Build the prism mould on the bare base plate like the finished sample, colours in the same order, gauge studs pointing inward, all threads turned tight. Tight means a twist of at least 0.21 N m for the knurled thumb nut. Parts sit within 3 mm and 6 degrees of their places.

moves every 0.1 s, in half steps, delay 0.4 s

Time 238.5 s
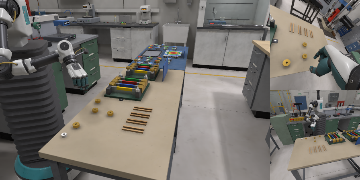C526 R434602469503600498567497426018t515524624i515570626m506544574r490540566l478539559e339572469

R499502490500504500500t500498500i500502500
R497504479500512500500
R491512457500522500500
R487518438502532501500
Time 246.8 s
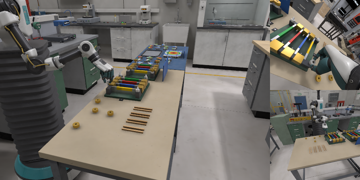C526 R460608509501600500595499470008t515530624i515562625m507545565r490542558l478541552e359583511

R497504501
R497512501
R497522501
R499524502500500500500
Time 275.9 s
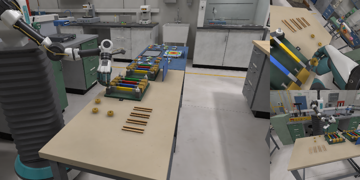C526 R460612510500600500485500401023t514529624i522567625m504566625r488562622l473564609e381569531

R494496499t503511497i499493498m500498499
R496496500500500500500t502510497
Rt501509498i500494499m501499500
hold
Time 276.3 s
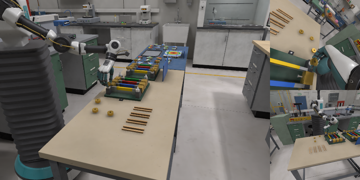C526 R460612510500600500453500412023t515528624i521567626m504566625r488561622l473563609e391556532

Rt501511498
Rt501506499i499497499m500499500
R498498499t500500499i499500500m499500500
R498498499500482500500t500498500i500502500m499502500r500502500l500502500
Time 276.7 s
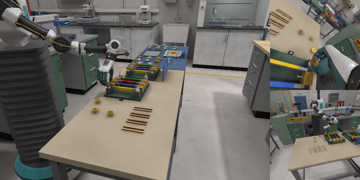C526 R460612510500600499452499412024t515527624i521567626m504565625r488561622l473563609e392556532

R497498501500450500500t500496500i500504500m500505500r500505500l500505500
R496498502501422498500t500496500i500505500r500505500l500505500
R496496502501406498500i500503500
R496496502500396500500t500499500m500502500r500507500l500507500
R496498502500390500500
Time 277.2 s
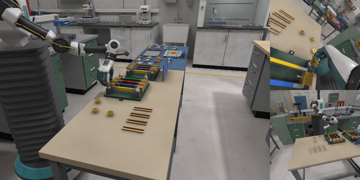C526 R460612509500600500460500408028t515525624i521568626m503567625r488562622l473564609e391557532

R496498502500388500500i500499500
R497496501498388499500
R497496501498388499500
R497496501500386500500
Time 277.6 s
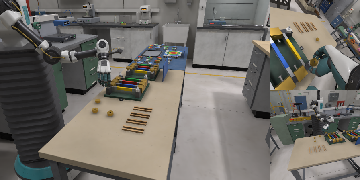C526 R460612509500600500526500403035t515522624i521572626m504571625r488569622l472572609e375573530

R497496501500388500500
R497496501501388498500
R497496501503390499500
R497496501502394501500
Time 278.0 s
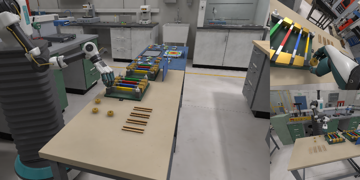C526 R459612509500600500587500451035t515522624i521571626m504571625r488572622l472574609e361583519

R500496500502400501500
R500498500502406501500
R500496500502406501500
R499496502502408501500
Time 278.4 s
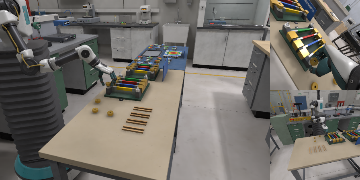C526 R459612509500600499597500526035t515522624i521571626m504571625r488572622l472574609e358582500

R500494500502408501500
R500494500500410500500
R499494502500420500500
R496494502500450500500
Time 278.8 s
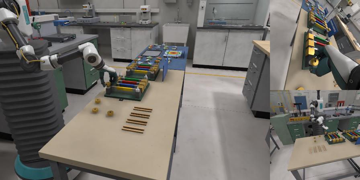C526 R459612509500600499559500580035t515522624i521571626m504571625r488572622l472574609e366574489

R496496502
hold
hold
Rt500503500i500496500m500497500r500497500l500498500
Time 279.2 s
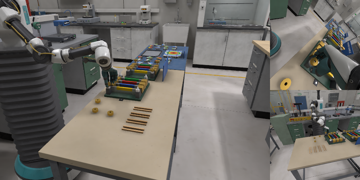C526 R460612509500600500505500600035t515522624i521571626m504571625r488572622l472574609e382564495

R499496502500502500500t500506500i500493500m500495500r500494500l500495500
Rm500495500
Ri500496499m500499500r500493500l500492500
Rt500509498i500493498m500499499
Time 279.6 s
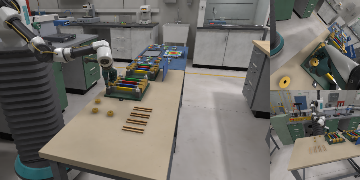C526 R459612509500600500502500600034t515522624i521571626m504571625r488572622l472574609e384562496

Rt501514496i499491497m500498499
hold
R497496501500506500500t501514496i499489497m500495499r500498500l500498500
R497494501500534500500t501514496i500488497
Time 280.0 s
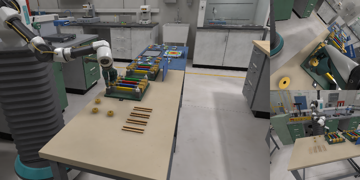C526 R459612509500600500503500600026t515526625i521567626m504567625r488564622l472567609e384562496

R497494501500566500500t501515496
R497496501498586499500
R497496501500592500500t501514496
R497496501500592500500t501512496i498490497
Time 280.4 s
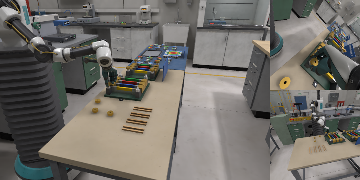C526 R459612509500600500506500600024t515528624i521567626m504567625r488561622l472563609e384562496

R499496502500592500500t501511497
R499496502498594499500t501509498i499491498
R499496502498598499500m501496499
R497496501498604499500m501497499
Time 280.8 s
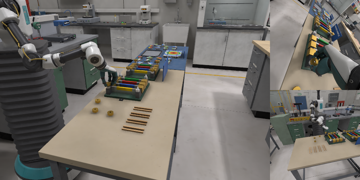C526 R459612509500600500561500580023t515529624i522567626m504567626r488561622l472563609e370571489

R497496501498608499500
R497496501497610501500t500509498i499492498
R497496501499614502500t500508498i499493498
R498496499497614501500t500507498m500497499
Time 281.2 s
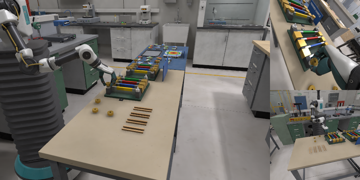C526 R459612509500600501597500525024t516527624i522567626m504567625r488561622l472563609e359580495

R498496499497614501500
R498496499498612499500
R498496499498612499500t501510498i499492498
R497496501498610499500t501512497i499492498m500497499
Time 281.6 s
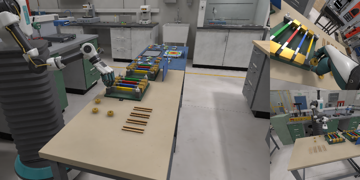C526 R459612510500600501586501450024t515528624i522567626m504567625r488561622l472563609e359583515

R497496501500608500500t501514497i499492498
R497496501500602500500
R497494498500594500500t502512497
R496494500499566502500t502511497
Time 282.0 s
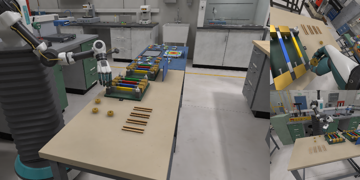C526 R460612510500600500525500403024t515527624i522566626m504566625r488561622l472563609e371577528

Rt502510498i499493499
R496494500500506500500t502510498
Rt501509498m500498499
Rt501508498i499495498
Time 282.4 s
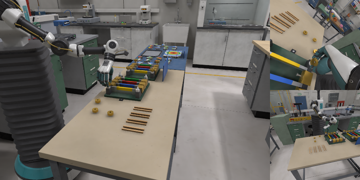C526 R460612509500600500458500409024t515527624i522566626m504566625r488561622l472562609e388561532

Rt501505499i499497499m500499500
Rt500502500i500499500m500500501
R496496502500490500500t500499500i500502500m500502500r500502500l500502500
R496496502500460500500t500497500i500503500m500504500r500504500l500504500
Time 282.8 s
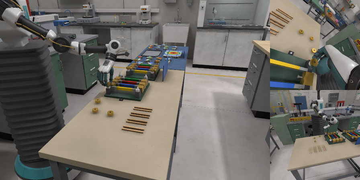C526 R460612509500600500452500412025t515526625i521566626m504566625r488561622l472563609e391556532

R496498502500430500500t500495500i500507500m500506500r500508500l500508500
R494498501500410500500i500505500m500503500r500510500l500510500
R496498502501398498500t500499500m500501500
R496496502500392500500i500500499
R497496501500388500500
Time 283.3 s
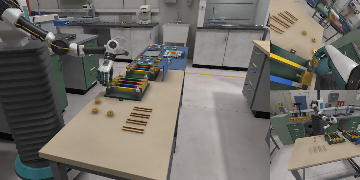C526 R460612509500600500469500405030t515523625i521569626m504569625r488563622l472565609e389560532

R497496501500388500500i500499500
R497498501501386498500
R497496501501386498500t500501500
R497496501501386498500
